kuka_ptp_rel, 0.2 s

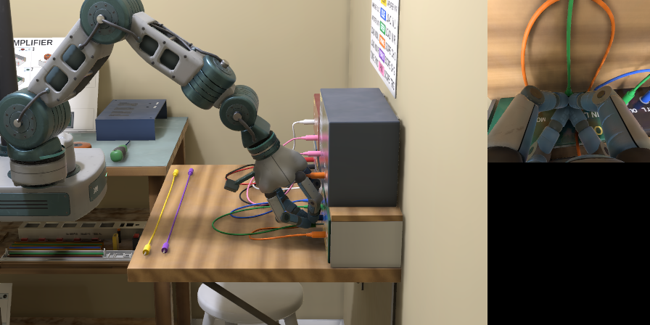R joints 77 -65 35 98 -12 18 -49, 634 -206 47, 50 10 -86, 60 68 43, 4, tips 0 -14 155, 13 0 155, 0 10 154, -9 0 154. Torso joints 552. Base. Camera 567 -1697 604, -4 96 -29, 100 3 -2

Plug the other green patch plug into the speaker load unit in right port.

PTP_REL {A1 0.09, A2 0.54, A3 0.26, A4 -0.42, A5 -0.34, A6 0.24, A7 -0.40}
GRIP(0.0)
SET_thumb({thumb_x 0.0, thumb_y 0.9, thumb_z -0.7})
SET_index({index_x -1.1, index_y 0.0, index_z -1.2})
SET_ring({ring_x 1.4, ring_y 0.0, ring_z -1.1})
